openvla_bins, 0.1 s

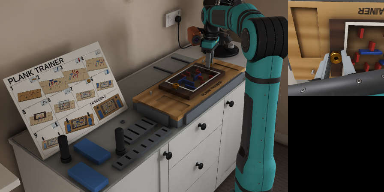R 299 -151 1602, 3 87 50, -46 45 -77, 26. Camera 792, -3 -86 -50

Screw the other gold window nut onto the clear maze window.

128 128 128 129 162 148 0
